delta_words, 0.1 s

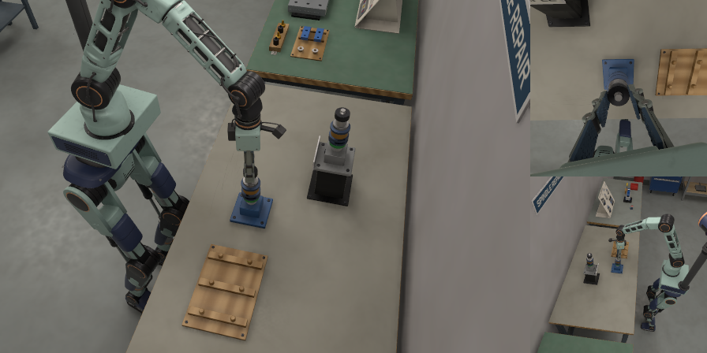R -42 1002 857, 0 100 0, 2 0 -100, 39. Base. Camera 2061, 0 77 64, 100 0 0

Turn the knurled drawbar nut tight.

R up 4 tipaway 0 close 9 B500500500
